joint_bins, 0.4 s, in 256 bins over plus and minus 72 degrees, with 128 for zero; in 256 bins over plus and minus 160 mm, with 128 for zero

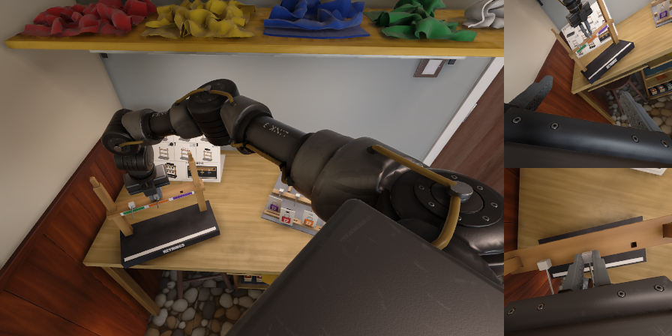R joints 83 11 -105 56 -67 -8 -21, 667 -184 206, 20 -8 -98, -38 -92 0, 15. L joints -27 34 -24 139 -5 -26 150, 341 138 268, 75 -59 -30, -59 -40 -70, 110. Torso joints 928. Base. Head -45 46. Camera 106 -57 826, 49 -49 -72, -71 -71 0

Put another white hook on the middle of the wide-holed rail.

127 127 127 126 130 128 127 1 128 128 128 128 128 128 128 255 128 128 128 128 128 128
